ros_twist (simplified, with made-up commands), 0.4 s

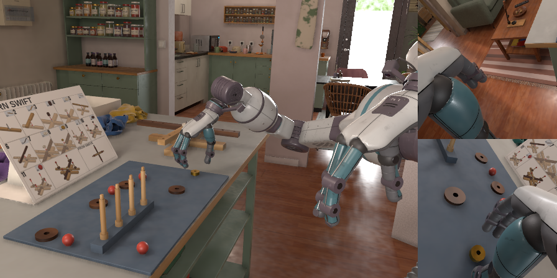R 532 -568 911, -1 0 -100, 100 -3 -1, 62, tips 22 19 153, 33 100 155, 9 101 154. L 585 138 1089, 0 0 -100, -100 0 0, 119, tips 21 14 152, 30 -130 154, 6 -130 154. Base. Camera 1025 494 1331, -43 -86 -28, -90 44 3

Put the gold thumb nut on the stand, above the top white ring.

right_twist: {linear: {x: 0.000, y: 0.001, z: 0.000}, angular: {x: 0.00, y: 0.00, z: 0.00}}
right_gripper: {position: 0.036}
right_thumb: {thumb_x: 0.000, thumb_y: 0.018, thumb_z: 0.000}
right_index: {index_x: 0.000, index_y: -0.025, index_z: 0.000}
right_middle: {middle_x: 0.000, middle_y: -0.025, middle_z: 0.000}
left_twist: {linear: {x: 0.000, y: 0.000, z: 0.000}, angular: {x: 0.00, y: 0.00, z: 0.00}}
left_gripper: {position: 0.119}
left_thumb: {thumb_x: 0.000, thumb_y: 0.000, thumb_z: 0.000}
left_index: {index_x: 0.000, index_y: 0.000, index_z: 0.000}
left_middle: {middle_x: 0.000, middle_y: 0.000, middle_z: 0.000}
cmd_vel: {linear: {x: 0.000, y: 0.000}, angular: {z: 0.000}}
